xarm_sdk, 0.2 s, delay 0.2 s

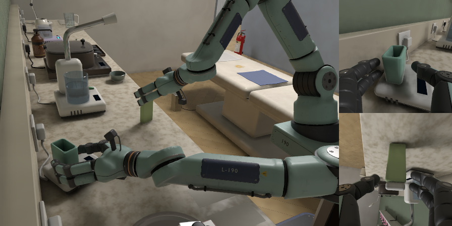R 617 -474 977, 27 -74 -62, 94 34 0, 70, tips 0 -48 176, 15 44 178, -15 44 178. L 937 -231 940, 65 -72 -24, -74 -67 0, 71, tips 0 49 177, 15 -45 178, -15 -45 178. Camera 995 410 1398, -41 -79 -46, -90 44 6
right.set_servo_cartesian([617.4, -473.7, 977.0, -179.7, 52.0, 110.3])
right.set_gripper_position(390)
right.move_thumb(0.0, -48.0, 176.4)
right.move_index(15.2, 44.3, 178.1)
right.move_middle(-15.2, 44.3, 178.1)
left.set_servo_cartesian([937.2, -230.6, 940.2, 179.1, -75.9, -47.0])
left.set_gripper_position(397)
left.move_thumb(0.0, 48.7, 176.8)
left.move_index(15.2, -44.9, 178.3)
left.move_middle(-15.2, -44.9, 178.3)

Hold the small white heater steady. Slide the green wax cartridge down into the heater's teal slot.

right.set_servo_cartesian([619.9, -482.1, 963.3, -179.8, 52.0, 110.3])
right.set_gripper_position(176)
right.move_thumb(0.0, -30.2, 176.5)
right.move_index(15.2, 26.5, 178.2)
right.move_middle(-15.2, 26.5, 178.2)
left.set_servo_cartesian([941.6, -234.4, 934.9, 179.3, -76.1, -46.9])
left.set_gripper_position(216)
left.move_thumb(0.0, 31.7, 176.9)
left.move_index(15.2, -26.0, 178.4)
left.move_middle(-15.2, -26.0, 178.4)
